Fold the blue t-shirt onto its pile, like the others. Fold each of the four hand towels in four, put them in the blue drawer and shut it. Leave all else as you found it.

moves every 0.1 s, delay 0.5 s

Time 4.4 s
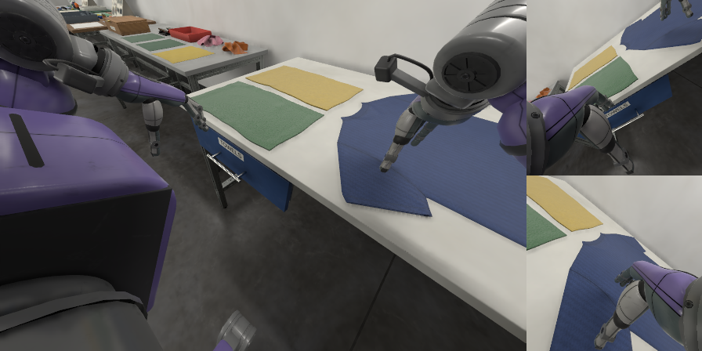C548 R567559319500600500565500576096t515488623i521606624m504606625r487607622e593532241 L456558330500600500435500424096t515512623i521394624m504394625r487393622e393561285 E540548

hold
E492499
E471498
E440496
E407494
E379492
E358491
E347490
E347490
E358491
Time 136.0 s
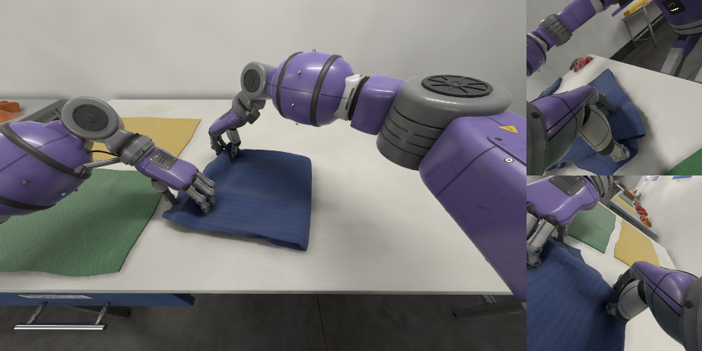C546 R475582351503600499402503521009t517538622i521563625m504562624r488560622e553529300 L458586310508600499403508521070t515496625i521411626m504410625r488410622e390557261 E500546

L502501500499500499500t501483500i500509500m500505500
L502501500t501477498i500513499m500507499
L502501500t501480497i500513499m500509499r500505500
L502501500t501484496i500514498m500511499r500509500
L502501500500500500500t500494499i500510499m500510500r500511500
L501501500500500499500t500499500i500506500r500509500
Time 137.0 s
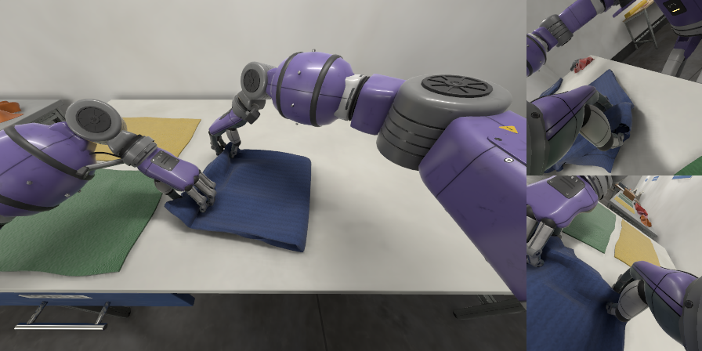C546 R475582351503600499402503521009t517538622i521563625m504562624r488560622e553529300 L459586309510600498403510521030t516469622i521427624m504422624r488422622e391558262 E500546

L502501499500500499500m500502500r500501500
L502502499t500498500i500502500m500503500r500503500
Lt500494499m500501500r500506500
L502502500t501487497i500505499m500502499r500506500
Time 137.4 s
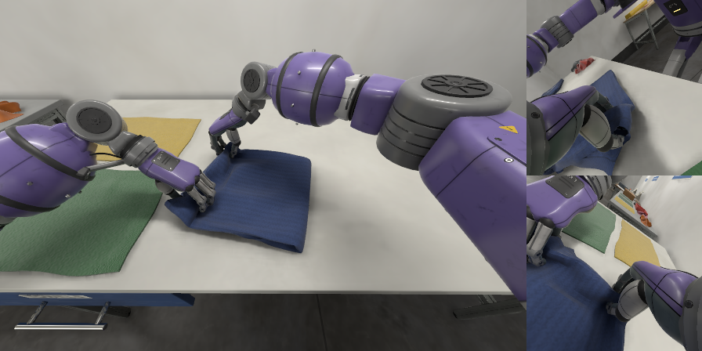C546 R475582351503600499402503521009t517538622i521563625m504562624r488560622e553529300 L460586309511599498403511521035t515477624i521428625m504425625r488426622e391558262 E500546

L502502500t502481496i500509498m500504499
L502501500499500499500t502480495i500511498m501505499
L502501499i500510498m500505499r500502500
Lt501489496i500508498m500505499r500504500
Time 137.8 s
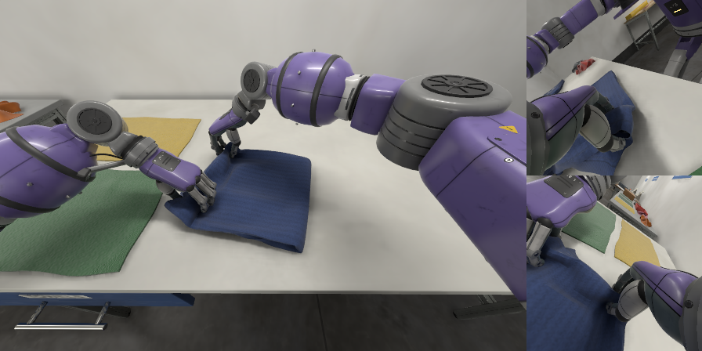C546 R475582351503600499402503521009t517538622i521563625m504562624r488560622e553529300 L461586309512599498403512521035t515478624i521429625m504428625r488428622e391558261 E500546

L501502499i500507498m500505499r500504500
L502502500500500499500t501492497i500507498r500504500
L502502500m500504500
Lt501491497i500508498r500503500
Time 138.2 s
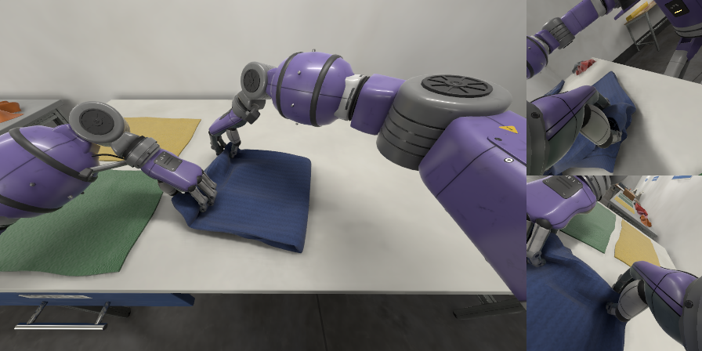C546 R475582351503600499402503521009t517538622i521563625m504562624r488560622e553529300 L462586309513599497403513521013t516462621i521436624m504431624r488432622e391559262 E500546

L501502499m500504499
hold
L500502500499500499500t502490497i499508498m500504499r500503499
hold
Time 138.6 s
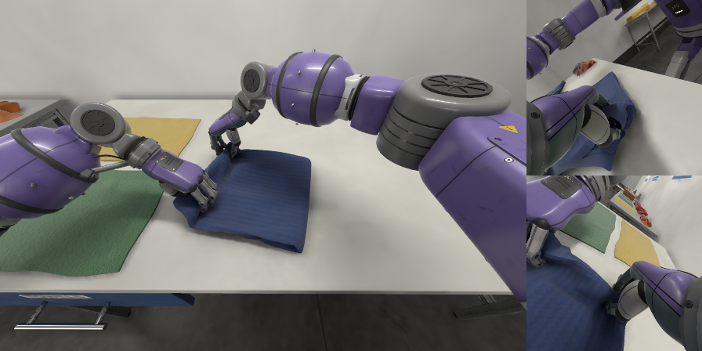C546 R475582351503600499402503521009t517538622i521563625m504562624r488560622e553529300 L463586309514599497403514521008t515460621i521438624m504435624r488436622e391559262 E500546

Lt502489497
L500502500500500500500t502488496i500509497m500504499r500503500
hold
Lm501505499
hold
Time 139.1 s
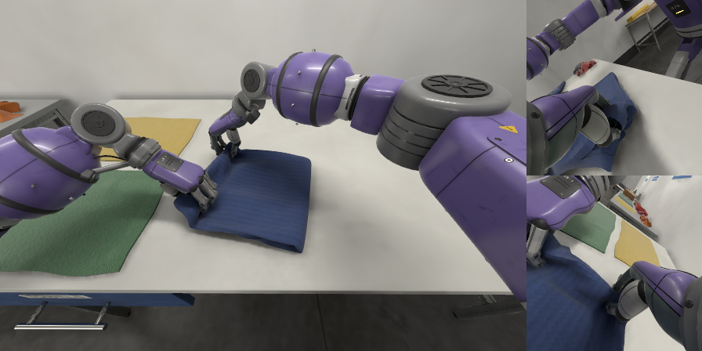C546 R475582351503600499402503521009t517538622i521563625m504562624r488560622e553529300 L463586309515599497403515520007t515460621i521439624m504437624r488438622e391559262 E500546

Li500510497
Lt502488495r500502499
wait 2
R501497500 L502497499r500502500
R503493500 L503492499500500501500
R504491500 L504489499500500502500t501487495
R503490499 L505488499500500502500m500504499e500492506
R502490499 L505488499501500502500r500502499e501492506
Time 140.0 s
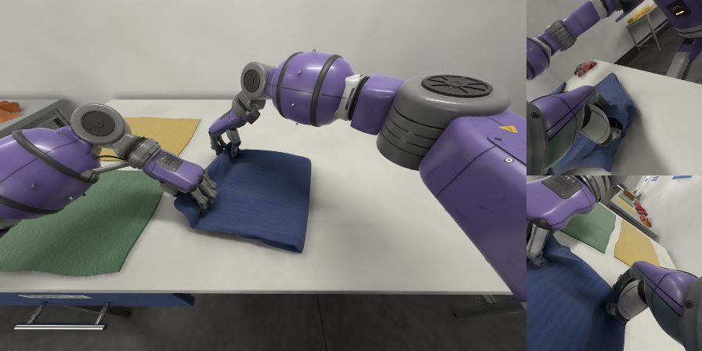C546 R475582351503600499402503521009t517538622i521563625m504562624r488560622e553529300 L463586309515599497403516521006t516460622i521439624m505438624r488440622e391559261 E500546

R503490499 L504488499i499510497
R504491500 L504488499500500501500
R504491500 L505487499500500502500i499511497
R503490500 L505487499m500504499r500502500
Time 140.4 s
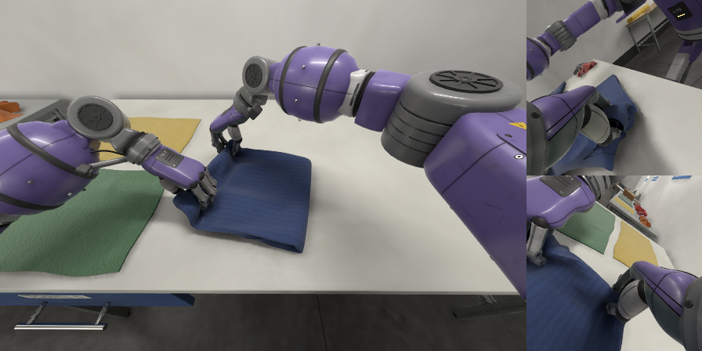C546 R477579351503600500402503521009t517538622i521563625m504562624r488560622e554527300 L464582308513599497403513521005t516459622i521439624m505439624r487441622e392557263 E500546

R503490499e502493500 L504488499500500501500t502486495
R503491499e503491499 L504488499500500502500
R503491499 L505488499i500511496m500504498
R503491499 L505488499501500502500t502485494m500505498r500502499
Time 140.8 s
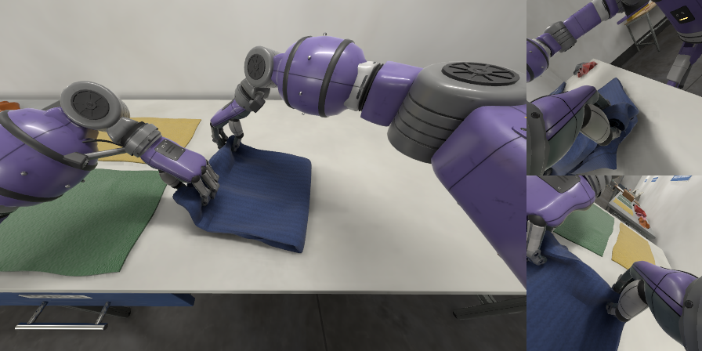C546 R478575351503600499402503521009t517538622i521563625m504562624r488560622e556525300 L466577308511599498403511521005t516460622i521440625m505439624r487441622e393556266 E500546

R503491499 L504489499
R502494500 L502493499
hold
hold
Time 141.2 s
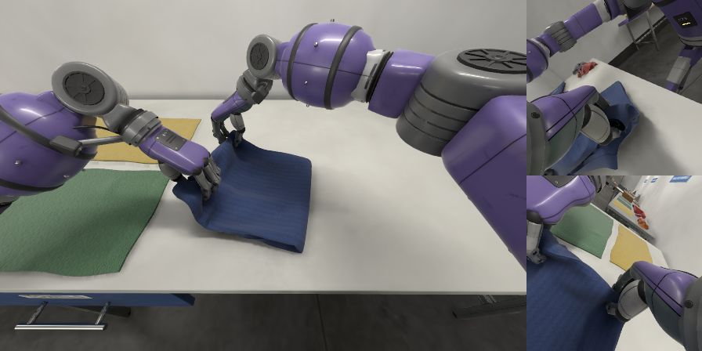C546 R479571351503600500402503521009t517538622i521563625m504562624r488560622e557522299 L468571308508600498402508521005t516460622i521440625m504440625r487442622e394554269 E500546

hold
R501498500 L501498500
R506490500501499500500 L507490499500500501500
R511481500501499501500 L513481499501499501500
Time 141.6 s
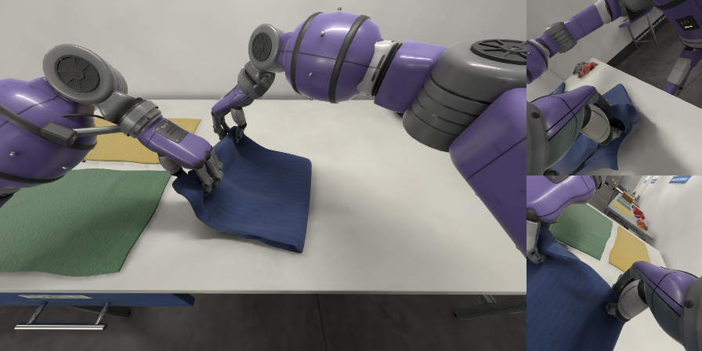C546 R480569350503600499402503521009t517538622i521563625m504562624r488560622e558521299 L469568307507600499402507521005t516460622i521440625m504440624r487443622e395552270 E500546

R514477499502499501500 L516477499502499501500
R514478499502499501500 L516477498502499501500
R514477499502499501500 L516477498501499501500
R513477499501498501500 L515478499501498501500
R514476499502498501500e511488495 L515477499501498501500e507493509
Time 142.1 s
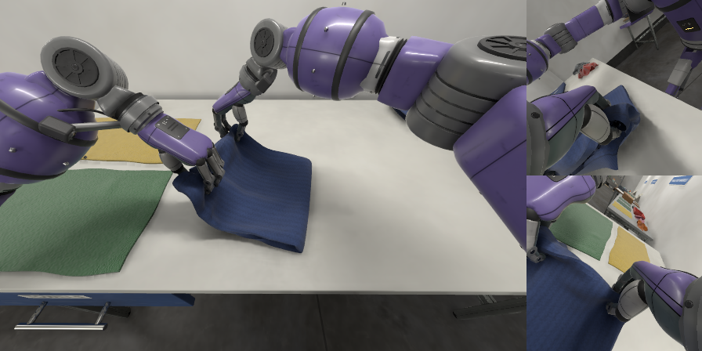C546 R483565351502600500402502520009t517538622i521563625m504562624r488560622e560519299 L472564307506600499402506520005t516460622i521440625m504440624r487443622e397551273 E500546

R514477500502499501500e511488495 L516477498501499501500e512484514
R514479500502499501500e510489495 L518479498502499501500
R514482500503498500500e509492496 L519481499503498501500
R513482500504497500500 L519482499503497501500
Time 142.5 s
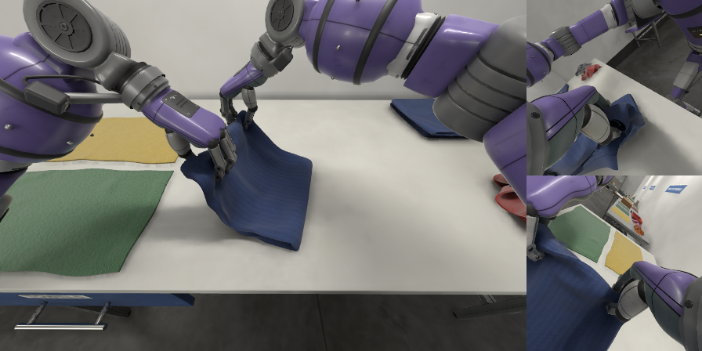C546 R488555350501600503402500518009t517538622i521563625m504562624r488560622e565516297 L478555307504600502402504518005t516460622i521440625m504440624r487443622e402547279 E500546

R514482500504497500500 L519482499502497501500
R514483500503498499500 L519482499502498501500
R514483500503498499500 L519483499503498501500
R514483500503498500500 L519483499503498500500
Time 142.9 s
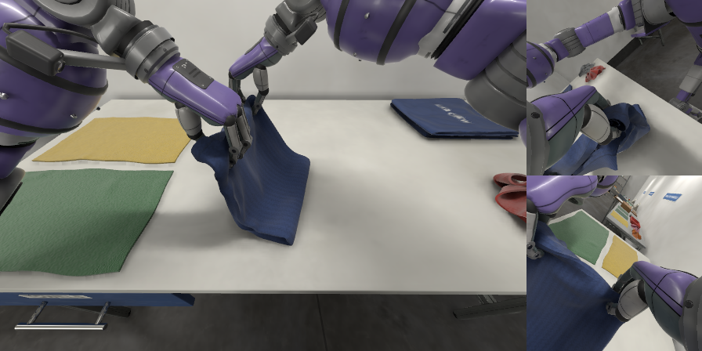C546 R494546350500600507401499516009t517538622i521563625m504562624r488560622e570511295 L486546306503600505401502516005t516460622i521440625m504440624r487443622e407540285 E500546

R515482500504497500500 L520482499503497500500
R515485502504497499500 L520484501503497500500
R515485503504497499500 L520485503504497500500
R516486504504498499500 L520486504504497499500
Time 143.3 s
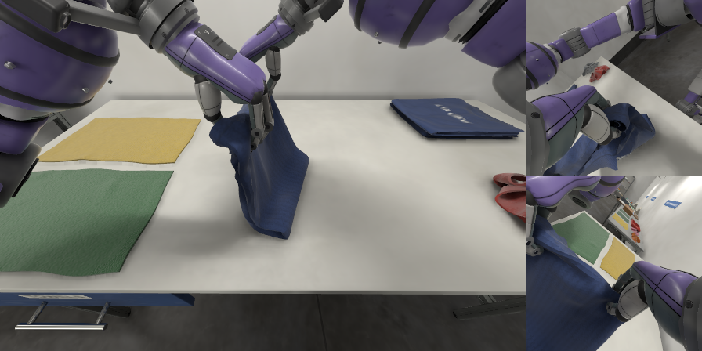C546 R499540350500599512401499513009t518538622i521563625m504562624r488560622e573509294 L493539306501600507401500513005t516460622i521440625m504440624r487443622e413536289 E500546

R517486505504498499500 L521486503504498499500
R516486504504497499500e505493495 L521486503504497499500
R516486504504497500500e505492495 L521486503504497499500
R516486504504497499500 L521486504504497499500
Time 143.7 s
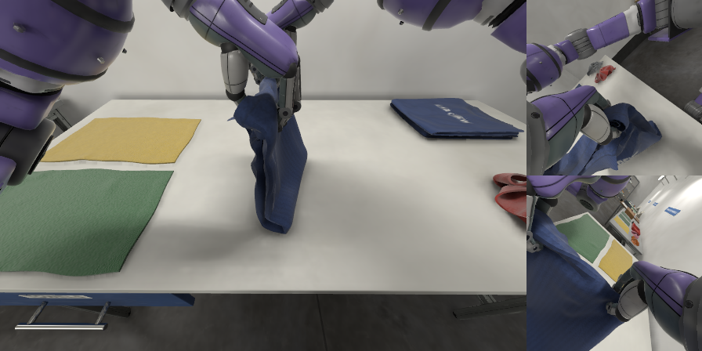C546 R507532351500598518400498508009t518538622i521563625m504562624r488560622e577507291 L502531306500599513400499508005t516460622i521440625m504440624r487443622e422528294 E500546

R517487504504498499500 L521486504504497499500
R516486504505498499500 L521486503504497499500
R515487504504497499500 L520487503504498500500
R509492502 L512492502503499500500
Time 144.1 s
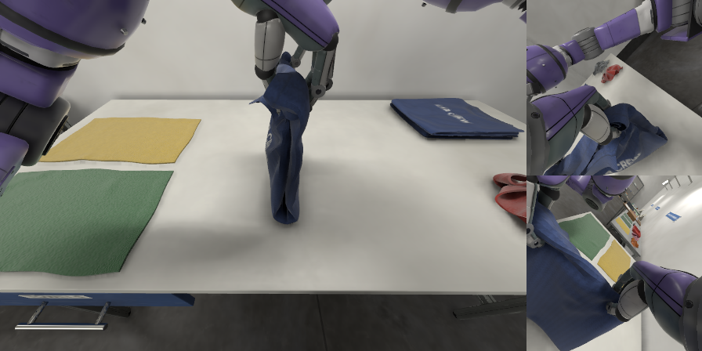C546 R514525353500597524400499504009t518538622i521563625m504562624r488560622e579504289 L511525308500598518400499504005t515460622i521440625m504440624r487443622e429522296 E500546

R503498501501500500500 L503497501
Li499511496
hold
hold
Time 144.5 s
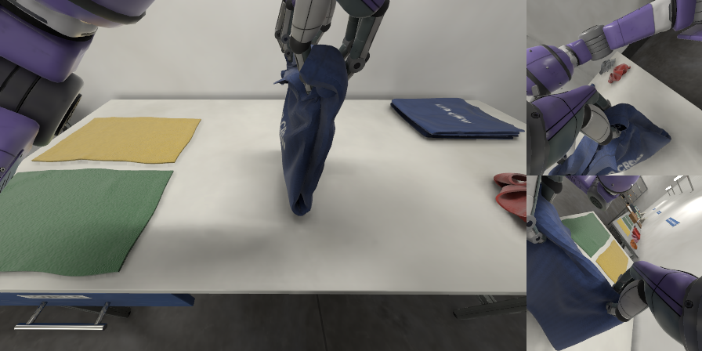C546 R521519355500595530400500500009t518538622i521563625m504562624r488560622e581503288 L520519310500597523400500501005t515460622i521440625m504440624r487442622e438516298 E500546

hold
hold
E499502
E484518
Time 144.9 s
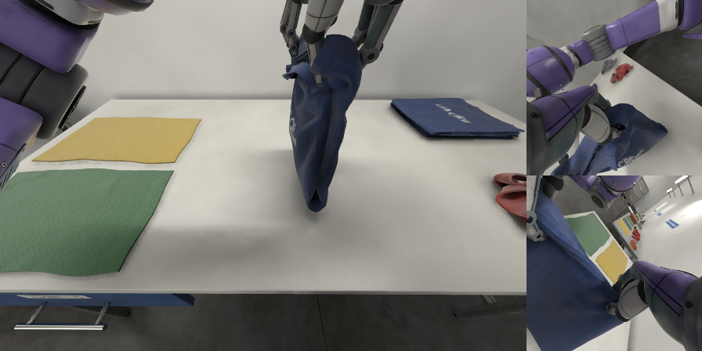C546 R521519356500595531400500500009t518538622i521563625m504562624r488560622e581502288 L521518310500597524400500500005t515460622i521440625m504440624r487442622e438515298 E500546

E461545
E440570
E435576
E450559
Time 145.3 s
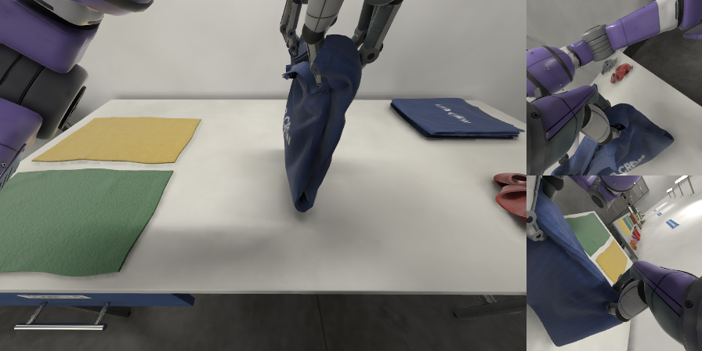C546 R521519356500595531400500500009t518538622i521563625m504562624r488560622e581502288 L521519310500597524400500500005t515460622i520440625m504440624r487442622e438515298 E500546

hold
hold
hold
hold
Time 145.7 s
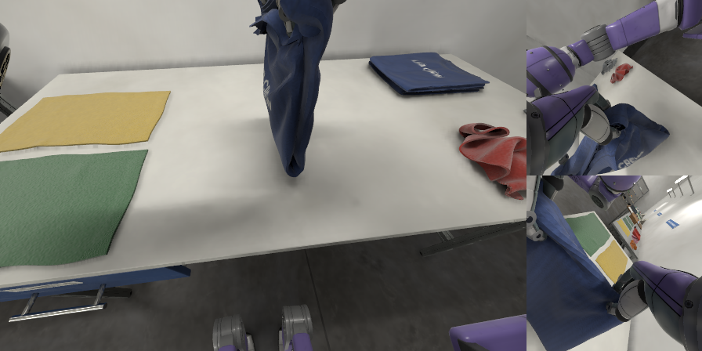C560 R496515360494595530402500480009t518538622i521563625m504562624r488560622e568498306 L505514316495597524402500480005t515460622i520440625m504440624r487442622e426511287 E488559

hold
hold
hold
hold
